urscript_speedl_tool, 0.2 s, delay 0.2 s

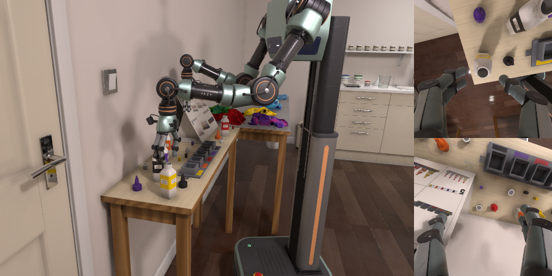R -101 296 1575, 0 100 0, 5 0 -100, 126, tips 0 -75 146, 12 74 147, -12 74 147. L -127 358 980, 0 100 0, 49 0 87, 57, tips 0 38 146, 12 -37 147, -12 -37 147. Base. Camera 513, 1 28 96, 100 -2 0

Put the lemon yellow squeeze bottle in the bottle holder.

speedl(in_tool([0.000, 0.000, 0.000, 0.00, 0.00, 0.00]), a=5) # right
rq_move(0) # right
set_thumb([0.000, 0.000, 0.000]) # right
set_index([0.000, 0.000, 0.000]) # right
set_middle([0.000, 0.000, 0.000]) # right
speedl(in_tool([0.003, -0.001, 0.110, 0.00, 0.00, -0.02]), a=5) # left
rq_move(137) # left
set_thumb([0.000, 0.000, 0.000]) # left
set_index([0.000, 0.000, 0.000]) # left
set_middle([0.000, 0.000, 0.000]) # left
set_base([0.000, 0.000, 0.00])
